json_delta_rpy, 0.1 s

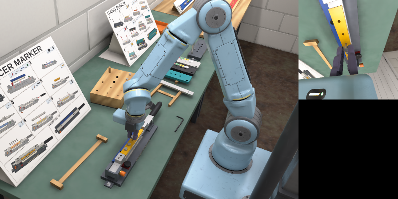R 396 166 943, -1 0 -100, -100 -2 1, 10. Base. Camera 85 862 1717, 28 -73 -62, -90 -42 9

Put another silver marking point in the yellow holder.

{"arm": {"position": {"x": -0.1, "y": 0.2, "z": -4.0}, "grip": 0.00}}
